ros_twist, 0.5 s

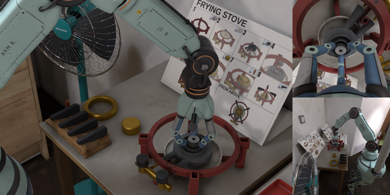R 491 -138 93, 0 0 -100, -42 91 0, 37, tips 0 -26 146, 23 13 146, -23 13 146. Base. Camera 4 -892 909, 34 72 -61, 90 -43 -1

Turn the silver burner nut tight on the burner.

twist: {linear: {x: 0.000, y: 0.000, z: 0.000}, angular: {x: 0.00, y: 0.00, z: 1.07}}
gripper: {position: 0.037}
thumb: {thumb_x: 0.000, thumb_y: 0.000, thumb_z: 0.000}
index: {index_x: 0.000, index_y: 0.000, index_z: 0.000}
middle: {middle_x: 0.000, middle_y: 0.000, middle_z: 0.000}
cmd_vel: {linear: {x: 0.000, y: 0.000}, angular: {z: 0.000}}
